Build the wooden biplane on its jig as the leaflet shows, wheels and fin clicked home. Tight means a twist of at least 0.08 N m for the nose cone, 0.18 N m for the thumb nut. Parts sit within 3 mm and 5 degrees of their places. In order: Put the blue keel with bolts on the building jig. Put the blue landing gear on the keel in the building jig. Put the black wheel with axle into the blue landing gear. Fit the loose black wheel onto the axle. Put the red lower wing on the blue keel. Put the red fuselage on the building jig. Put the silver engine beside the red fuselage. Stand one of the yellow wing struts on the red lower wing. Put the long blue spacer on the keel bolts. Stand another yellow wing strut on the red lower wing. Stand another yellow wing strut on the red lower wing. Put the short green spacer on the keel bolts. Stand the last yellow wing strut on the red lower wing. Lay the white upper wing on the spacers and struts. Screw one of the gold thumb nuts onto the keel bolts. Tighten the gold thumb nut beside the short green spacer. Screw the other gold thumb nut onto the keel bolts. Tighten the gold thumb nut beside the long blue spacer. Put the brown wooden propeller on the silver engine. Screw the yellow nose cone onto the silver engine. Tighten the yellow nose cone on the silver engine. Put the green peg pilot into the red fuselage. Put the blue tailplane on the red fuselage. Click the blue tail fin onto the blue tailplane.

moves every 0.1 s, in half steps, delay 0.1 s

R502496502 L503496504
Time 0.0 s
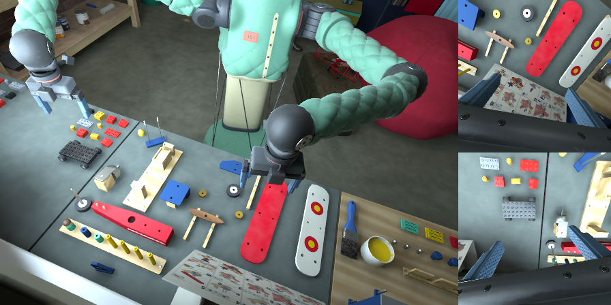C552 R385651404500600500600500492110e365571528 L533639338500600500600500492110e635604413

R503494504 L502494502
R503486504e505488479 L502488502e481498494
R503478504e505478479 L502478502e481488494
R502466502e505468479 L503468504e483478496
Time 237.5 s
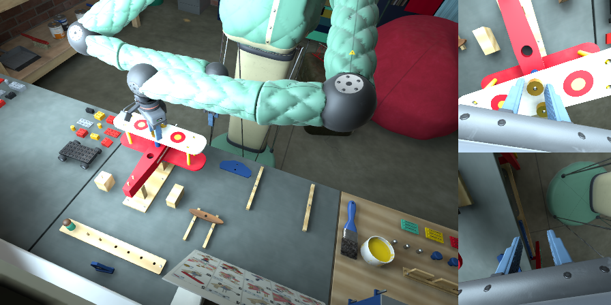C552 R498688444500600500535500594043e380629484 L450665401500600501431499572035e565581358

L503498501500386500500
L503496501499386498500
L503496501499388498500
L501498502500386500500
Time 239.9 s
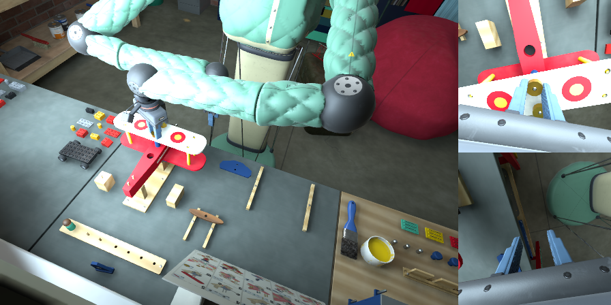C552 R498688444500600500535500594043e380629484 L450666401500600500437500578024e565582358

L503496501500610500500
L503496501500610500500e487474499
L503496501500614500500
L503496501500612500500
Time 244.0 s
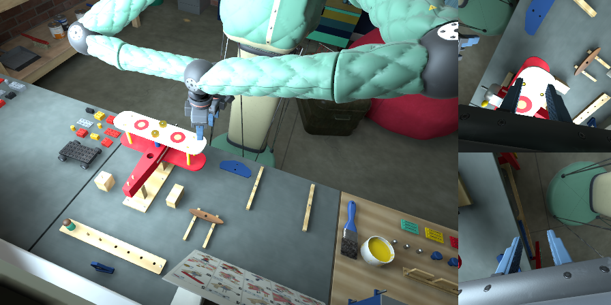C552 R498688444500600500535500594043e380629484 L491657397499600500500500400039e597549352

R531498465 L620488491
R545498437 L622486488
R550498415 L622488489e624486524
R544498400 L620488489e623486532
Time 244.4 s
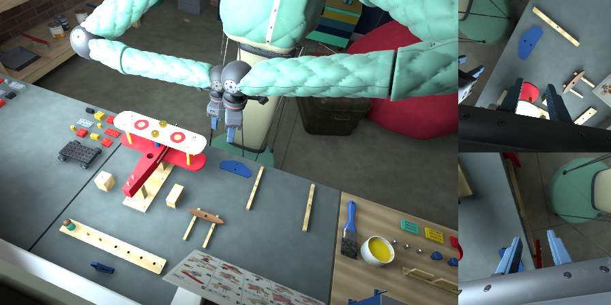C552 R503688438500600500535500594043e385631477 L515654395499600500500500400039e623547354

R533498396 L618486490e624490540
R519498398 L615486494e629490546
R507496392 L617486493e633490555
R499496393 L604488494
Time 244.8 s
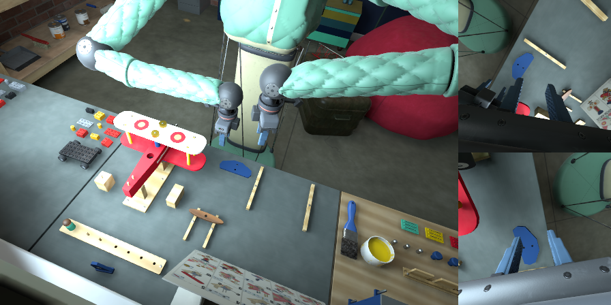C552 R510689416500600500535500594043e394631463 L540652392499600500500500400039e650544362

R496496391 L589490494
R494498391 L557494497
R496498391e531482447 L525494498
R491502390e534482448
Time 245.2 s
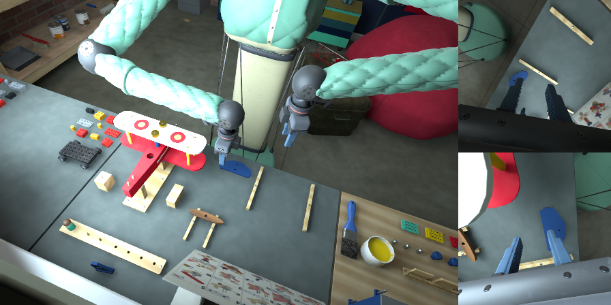C552 R510688394500600501535500594043e399628453 L558651390499600500500500400039e671544373

R487508395e534486453
R479516398e534490459
R474526400
R465536409
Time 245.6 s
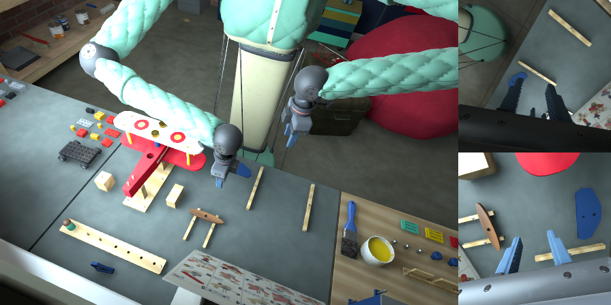C552 R508691371500600501535499594043e405625444 L559651390500600500500500400039e672544374

R458546418
R454548430 L500498504
R462542447
R473530468
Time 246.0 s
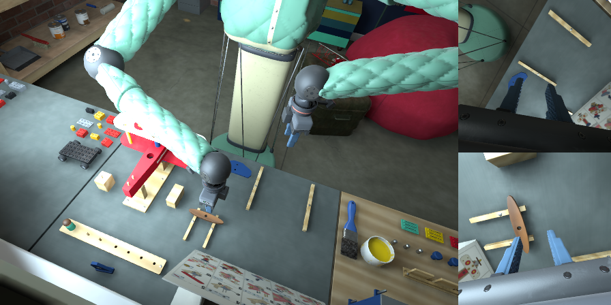C552 R500700353500600501535499594043e410625440 L559650390500600500500500400039e672544374

R485514487
hold
hold
hold
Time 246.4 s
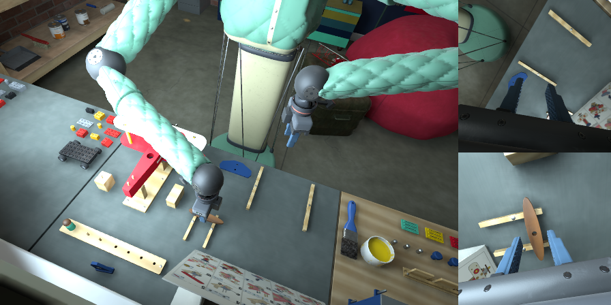C552 R496704349500600500535500594043e411626440 L559651390500600500500500400039e672544374

hold
hold
R494498502 L494498502
hold
L495498504
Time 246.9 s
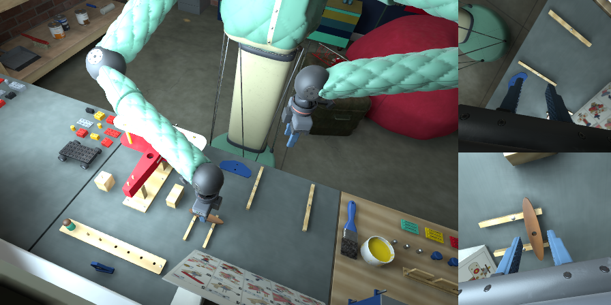C552 R496704349500600500535500594043e411626440 L559651390500600500500500400039e672544374

hold
hold
R501514502
R501528502
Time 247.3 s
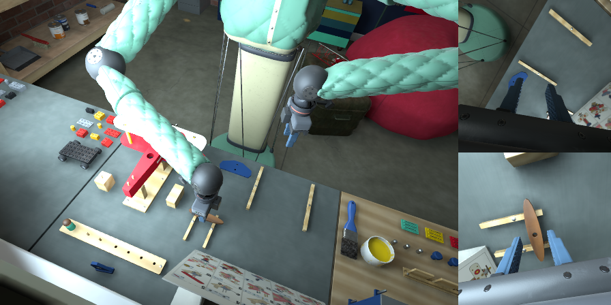C552 R496704349500600500535500594043e411626440 L558651390500600500500500400039e672544373

R502532504
R501522502
R499510503
hold
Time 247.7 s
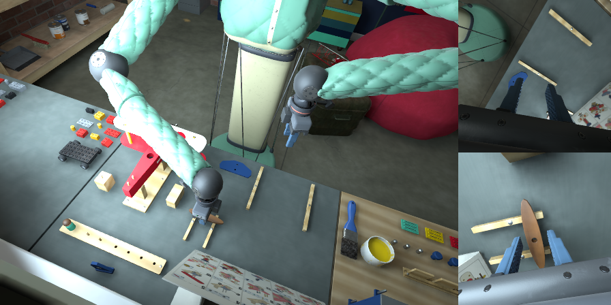C552 R496709349500600500535500594043e413628441 L558651390500600500500500400039e672544373

hold
hold
R499498503500502500460
R499498503500502500460
R501498502500500500460e509496490
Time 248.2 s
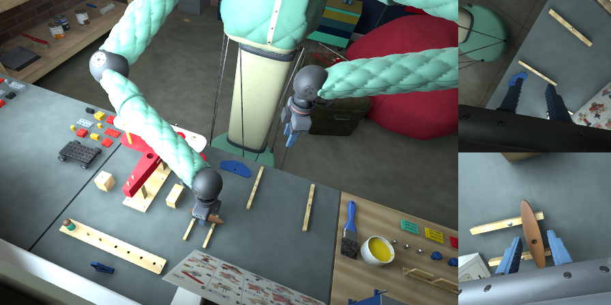C552 R496710349500600500535500594043e413628441 L558651390500600500500500400039e672544373

R501496502500500500474
R499490503
R502462504
R506434508498500501500
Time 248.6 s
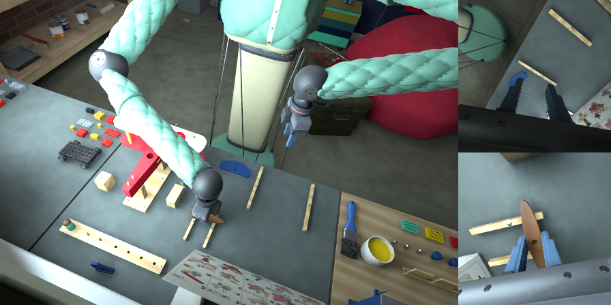C552 R496710349500600500536500593024e412627440 L558651390500600500500500400039e672544373

R528422525485498505500
R549432546474498509500
R566436561464500513500
R566438567463500514500
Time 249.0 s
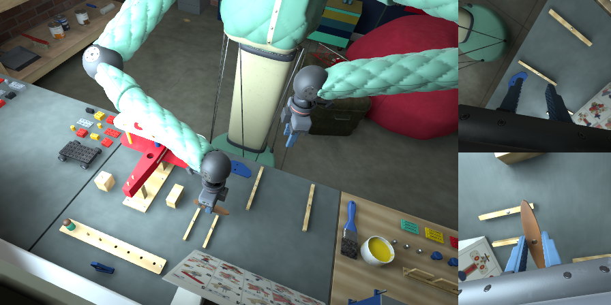C552 R501697353496599491535510593024e409624441 L558651390500600500500500400039e672544373

R555444576463500514500
R540450587462500512500e493504509
R518464590462500512500
R499474592463500514500
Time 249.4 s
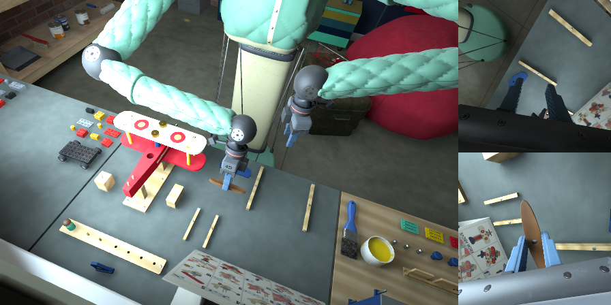C552 R513686368487593464533538586024e407625443 L558651390500600500500500400039e672544373

R481486596463500514500
R470490602463500514500
R463492610463500514500e467512549
R462492608463500516500e470510546
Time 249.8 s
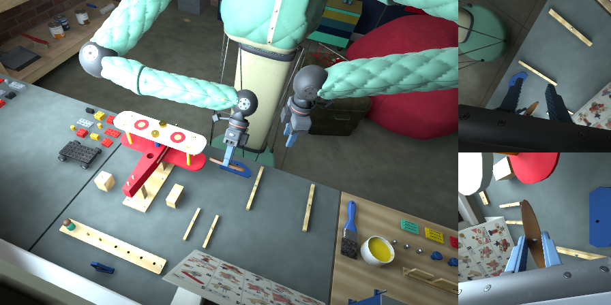C552 R511682388479578441528563573024e401628451 L558651390500600500500500400039e671544373

R459494607463500516500e471512548
R455496602463500514500e470514550
R443500599461500515500e464512562
R433504590461502515500e454528601
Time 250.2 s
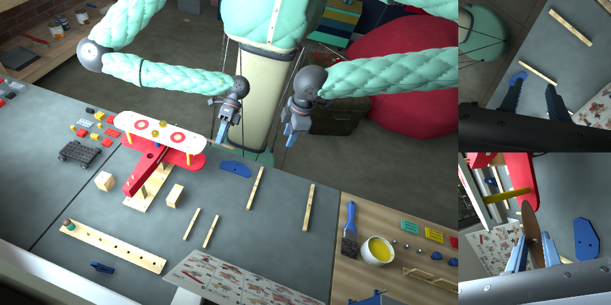C552 R503681409472557423520582554024e395630461 L558651390500600500500500400039e672544373

R418508582461502515500e445538648
R411514576463500514500e440534677
R402516571461500515500e439514681
R401518569461500517500e446490646
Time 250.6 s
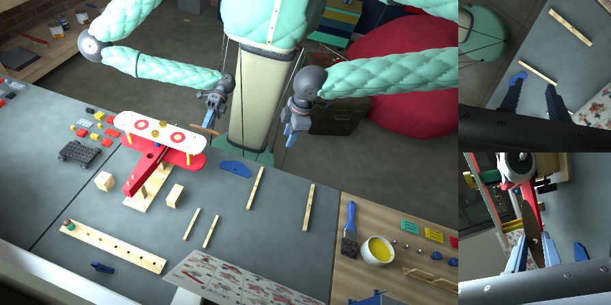C552 R488682426467533411512595530024e384637488 L558651390500600500500500400039e672544373

R408514560463500516500e456476609
R421512543466500513500e468480592
R437510515477500508500e477482562
R452506490489500505500
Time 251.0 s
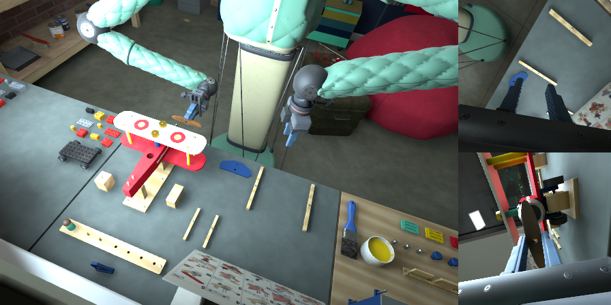C552 R470685438466506406502600505024e376634514 L558651390500600500500500400039e672544373

R473502483
R491500493
hold
hold
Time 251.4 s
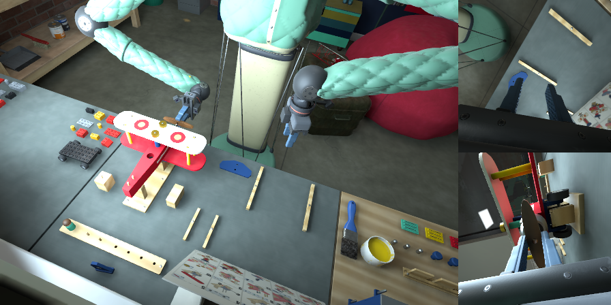C552 R463686436466501406500600500024e373631518 L558651390500600500500500400039e672544373

hold
hold
hold
R503498501
hold
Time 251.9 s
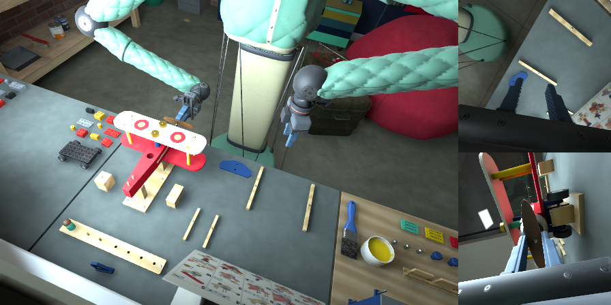C552 R463686436465501406500600501024e373631518 L558651390500600500500500400039e672544373

hold
hold
R498498496
R495496489
R494496487
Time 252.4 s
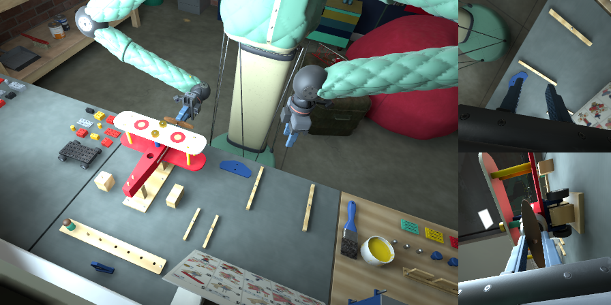C552 R463686436465501406500600501024e373632517 L558651390500600500500500400039e672544373

R495498489
hold
hold
hold
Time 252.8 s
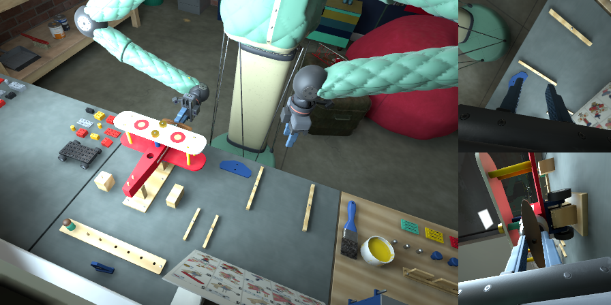C552 R462686433465501406500600501024e373631517 L558651390500600500500500400039e672544373

R496498491
R491498480
R491498475
R494498485
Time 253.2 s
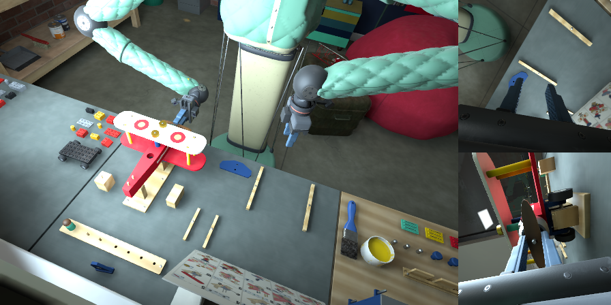C552 R462686431465501406500600500024e373631516 L558651390500600500500500400039e672544373

R497498493
hold
hold
hold
R501498502500498500520 L501498502500500500521
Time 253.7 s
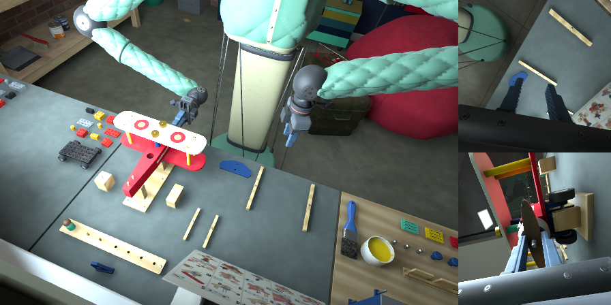C552 R461686429465501406500600500024e373630516 L558651390500600500500500400039e672544373

Re498494490
hold
hold
hold
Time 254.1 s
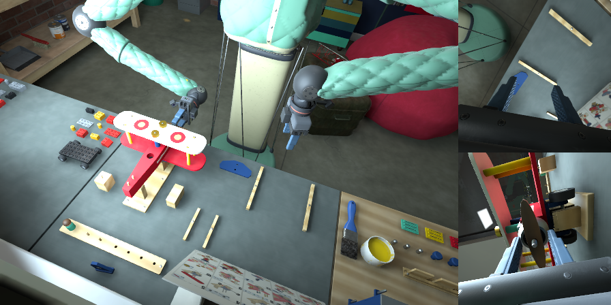C552 R461686429466501406500600500044e373630515 L558651390500600500500500400060e672544374

hold
R502498514499502498500 L482498499500496500500
R505498537503504497500 L450498496500488500500e440494463
R503502547511510491500 L415498491500478500500e404498446
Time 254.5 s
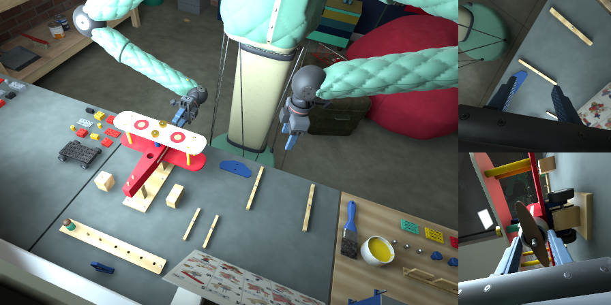C552 R461686431465501406501600500044e373630515 L556651390500600501502501400060e671544373

R492504543520518485500 L392496488498472501500e382500440
R486506532522522481500 L384498485500468500500e373504444
R481506532526524480500 L383496486500468500500
R479506533526524480500 L383496486500468500500
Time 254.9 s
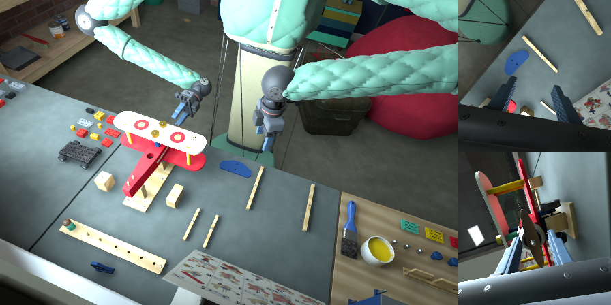C552 R460687438455517412512598513044e373631520 L534651387500600501522500403060e649543362

R479504533526524480500 L383496488498468501500
R477504532526524480500 L387498486498468501500
R476506530526524480500e490486511 L387498486499468503500e386514478
R474506526524524479500e488482507 L386498484499468503500e388512483
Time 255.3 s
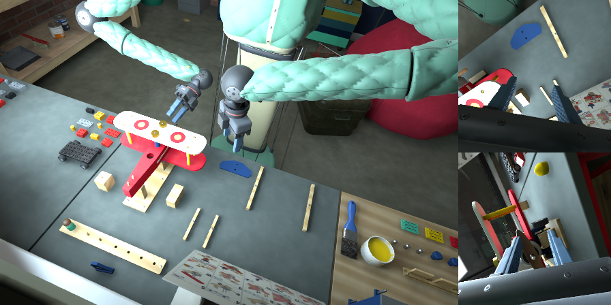C552 R455689445446540426530591528044e372630525 L510651384501600500544500410060e625546354

R472504521524524479500 L384496483499468503500e388514488
R474504520525524478500 L388498483500466500500e392522493
R473504518525524476500 L387500486500464500500e394524496
R468504516523524477500 L391508486498466501500e392526501
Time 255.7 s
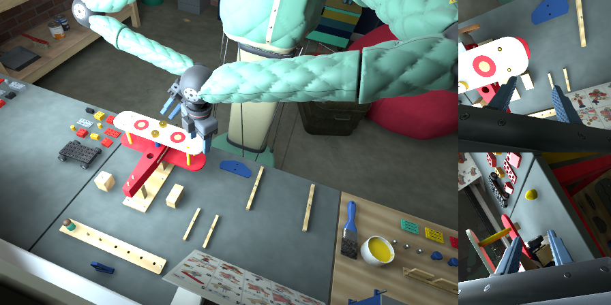C552 R449691449443561445549579536044e370626527 L485651380501600500564500423060e602548352

R462502512522522475500 L395516485499468503500e398528505
R458504509521522473500 L398530486499468503500e399540509
R457506506519524474500 L402546486499468503500
R459508501518522472500 L407558486498470501500
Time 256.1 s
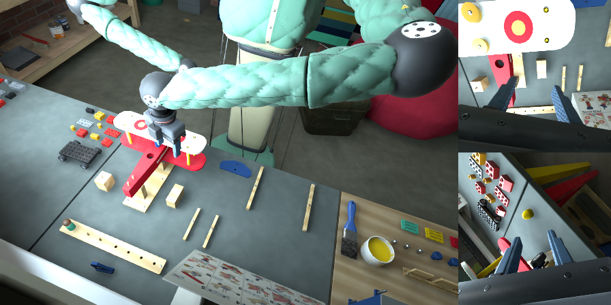C552 R440692451448578464568563537044e365619532 L463656377500600500581500441060e581553353

R459510496518522470500 L411566486498470501500
R461514491517520469500 L421570489498472501500
R463516486515520469500 L433570492499474503500
R467516484514518468500 L454566494499480503500
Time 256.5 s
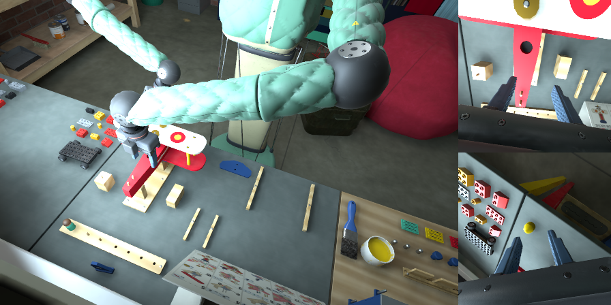C552 R432695450460589480583545532044e361610536 L446668375501600500590499457060e562564357

R470518480513518466500 L476568495
R473518479513518464500 L495568498
R477518477511516465500 L502562499
R480514480511514469500 L504544500
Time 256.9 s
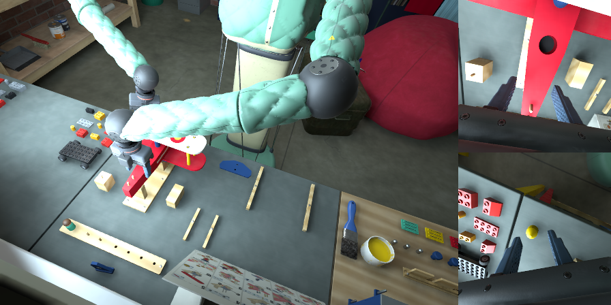C552 R425699446480598493595521524044e358603539 L439682374500600500594500465060e555575360

R482512484510512472500 L504524500
R492506491505506481500
hold
hold
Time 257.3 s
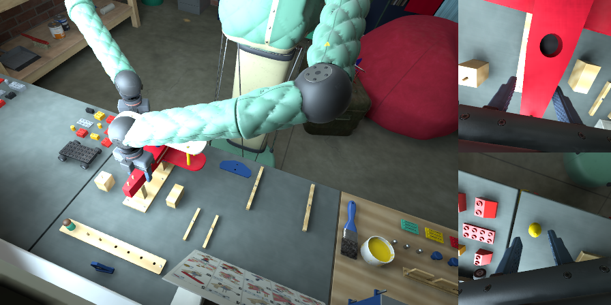C552 R421702443500600500599500517044e357600540 L439689374500600500594500465060e554579361

R503498501500500500500
hold
hold
hold
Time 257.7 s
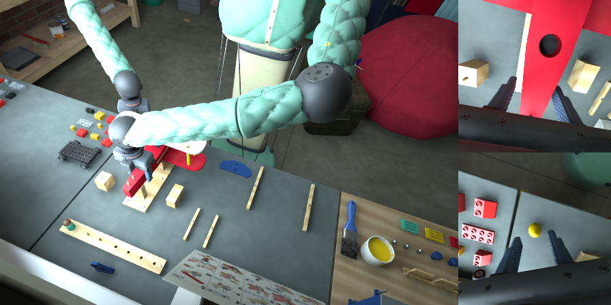C552 R421702443500600500599500517044e357600541 L440689374500600500594500465060e554578361

hold
R503496503 L505496502
hold
hold
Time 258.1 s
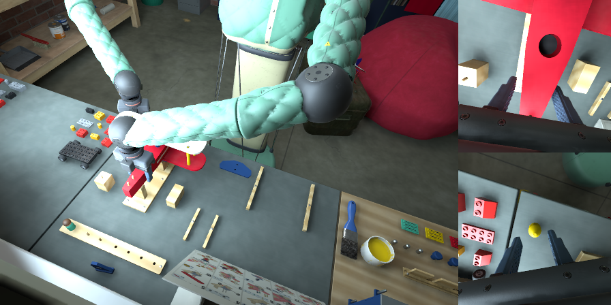C552 R422702443500600500599500517044e357600541 L440689374500600500594500465060e554578361

L504496500
hold
R503502501e503502486 L503496501500500500460
R504524500 L501496502500500500460
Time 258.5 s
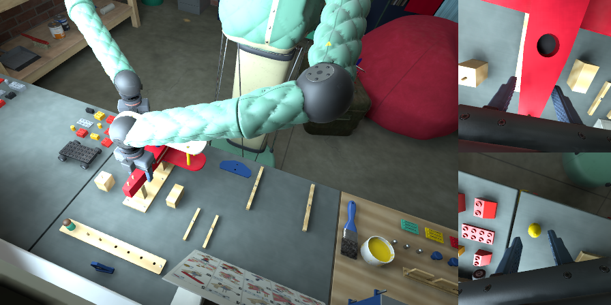C552 R422702443500600500599500517044e357600541 L440688374500600500594500465060e554578361

R504546498 L503496501500500500460
R503550501
R501538502 L503498501500500500460
R503520501
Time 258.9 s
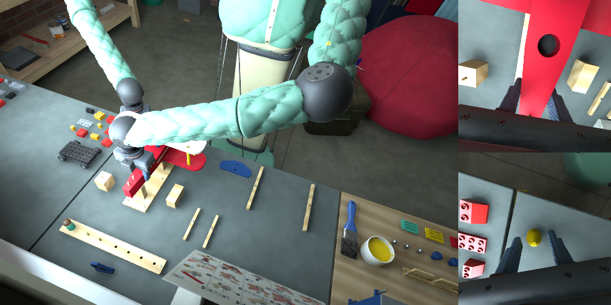C552 R422711443500600500599500517044e359603539 L440688374500600500594500465040e554578361

R503506501
hold
hold
hold
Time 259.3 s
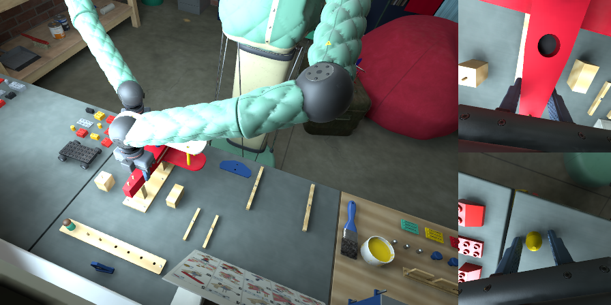C552 R422713443500600500599500517044e359604538 L440688374500600500594500465040e554578361

hold
hold
hold
hold
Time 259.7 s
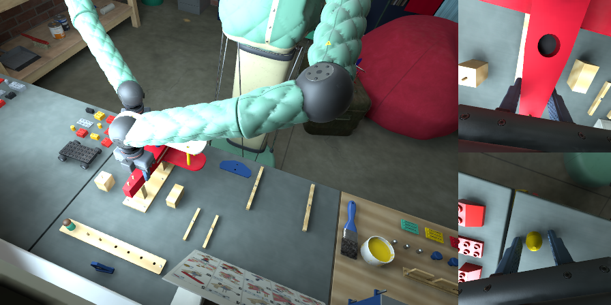C552 R422713443500600500599500517044e359604538 L440688374500600500594500465040e554578361

R503496501500500500460
R503496501500500500460
R503496501500500500460
R503498501501500502464
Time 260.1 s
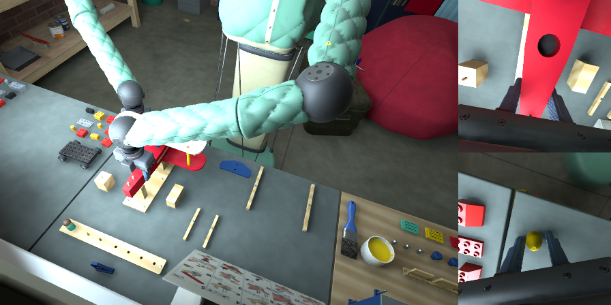C552 R422713443500600500599500517026e359604538 L440688374500600500594500465040e554578361

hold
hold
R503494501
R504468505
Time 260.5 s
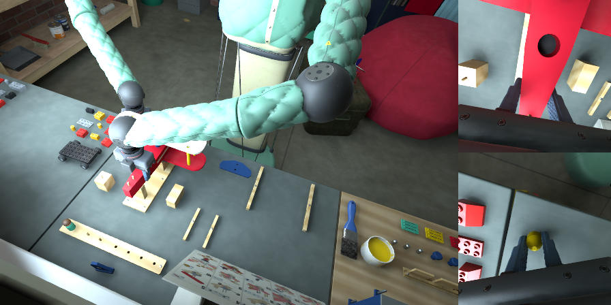C552 R422713443500600500599500517024e359605538 L440688374500600500594500465040e554578361

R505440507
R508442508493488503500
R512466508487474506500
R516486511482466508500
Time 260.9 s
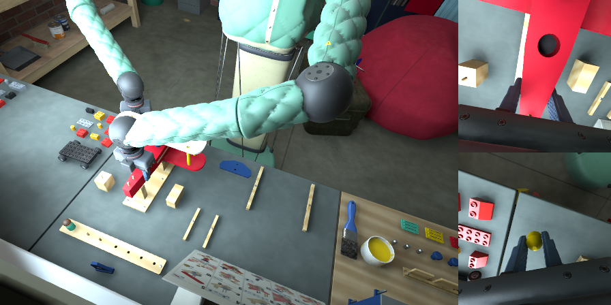C552 R423704444498600497598502522025e358600540 L440688374500600500594500465040e554578361

R516492513481466511500
R518492516481466512500
R518492516483466512500
R518492516482464514500
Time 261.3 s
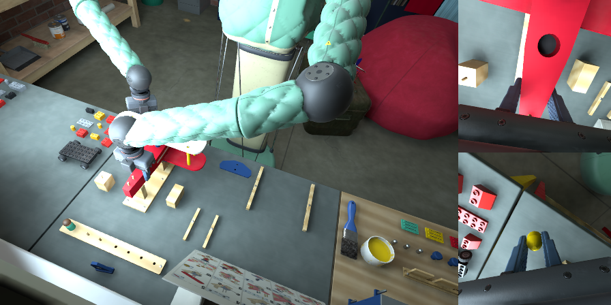C552 R426703446493598483589514544024e357598545 L440688374500600500594500465040e554578361

R520492515482466514500
R520492515483466516500
R519492514484466518500
R519492514485468520500
